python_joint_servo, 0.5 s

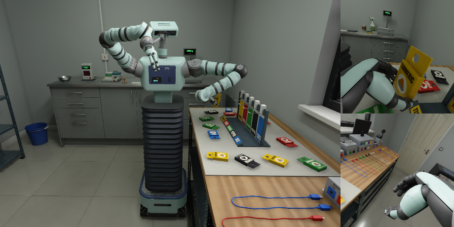R joints 123 45 -89 80 -103 70 -127, 565 12 431, 2 34 -94, 100 0 2, 34, tips 12 16 104, 18 63 105, 3 63 105. L joints 63 82 -99 142 -128 133 61, 103 383 132, -24 76 -60, 96 27 -5, 51, tips 12 -4 104, 18 -68 105, 3 -68 105. Torso joints 300. Base. Camera 1501 96 538, -94 -3 -33, -3 100 0
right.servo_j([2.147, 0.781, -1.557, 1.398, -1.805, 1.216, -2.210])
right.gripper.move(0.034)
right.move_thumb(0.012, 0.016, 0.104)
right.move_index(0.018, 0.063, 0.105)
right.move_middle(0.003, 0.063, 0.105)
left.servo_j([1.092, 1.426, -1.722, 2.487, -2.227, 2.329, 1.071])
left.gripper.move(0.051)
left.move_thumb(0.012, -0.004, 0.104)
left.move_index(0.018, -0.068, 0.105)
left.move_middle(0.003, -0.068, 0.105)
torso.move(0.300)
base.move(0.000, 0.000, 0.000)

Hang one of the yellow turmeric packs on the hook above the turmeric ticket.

right.servo_j([2.144, 0.780, -1.558, 1.399, -1.807, 1.214, -2.207])
right.move_index(0.018, 0.062, 0.105)
left.servo_j([1.275, 1.390, -2.114, 2.419, -2.561, 2.399, 0.935])
left.gripper.move(0.036)
left.move_thumb(0.014, -0.016, 0.104)
left.move_index(0.018, -0.060, 0.105)
left.move_middle(0.003, -0.065, 0.104)
torso.move(0.301)
